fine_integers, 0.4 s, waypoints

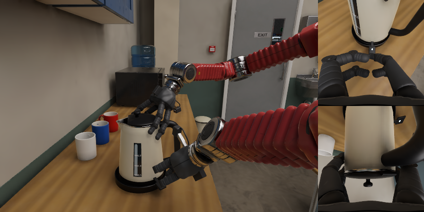R 649 -141 188, 53 44 -72, -64 77 0, 112, tips 18 -67 148, 18 61 150, -18 62 150, -18 -68 148. L 565 -14 96, 46 -54 -71, -76 -65 0, 0, tips 0 0 147, 18 -11 109, -18 -11 108, -18 11 108. Camera 562 503 438, 6 -96 -27, -100 -6 1
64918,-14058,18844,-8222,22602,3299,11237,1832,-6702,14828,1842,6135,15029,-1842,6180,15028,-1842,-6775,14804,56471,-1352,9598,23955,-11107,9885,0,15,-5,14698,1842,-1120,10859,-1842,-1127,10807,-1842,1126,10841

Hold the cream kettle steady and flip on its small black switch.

64803,-14043,18878,-8227,22608,3303,11541,1846,-6958,14801,1842,6282,15118,-1842,6275,15013,-1842,-6890,14879,55239,2143,12761,23953,-11108,9886,0,21,-18,14697,1842,-1106,10844,-1842,-1154,10861,-1842,1155,10859
